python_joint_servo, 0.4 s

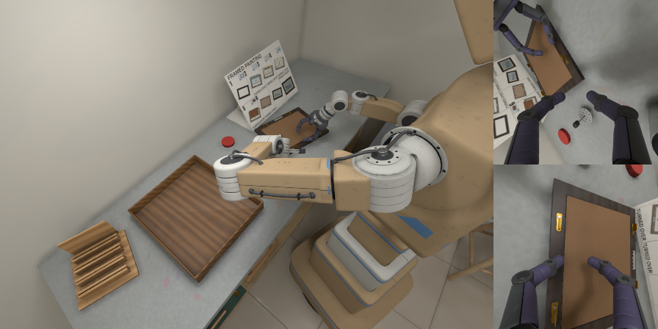R joints 30 -10 -12 59 -28 -58 38, 514 -26 41, 36 40 -84, 92 0 39, 36, tips 0 -26 146, 0 27 147. L joints 70 44 -103 105 -25 -25 93, 444 153 104, 44 -44 -78, -63 47 -62, 33, tips 0 25 146, 0 -24 146. Torso joints 555. Base. Camera -63 590 872, 55 -29 -78, -54 -84 -7
right.servo_j([0.517, -0.177, -0.204, 1.024, -0.489, -1.016, 0.658])
right.gripper.move(0.036)
right.move_thumb(0.000, -0.026, 0.146)
right.move_index(0.000, 0.027, 0.147)
left.servo_j([1.221, 0.761, -1.798, 1.834, -0.437, -0.444, 1.631])
left.gripper.move(0.033)
left.move_thumb(0.000, 0.025, 0.146)
left.move_index(0.000, -0.024, 0.146)
torso.move(0.555)
base.move(0.000, 0.000, 0.000)

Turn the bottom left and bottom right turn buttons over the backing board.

right.servo_j([0.435, -0.121, -0.147, 1.278, -0.744, -1.116, 0.727])
right.gripper.move(0.037)
right.move_thumb(0.000, -0.028, 0.147)
left.servo_j([1.225, 0.269, -1.734, 1.465, -0.776, -0.631, 2.102])
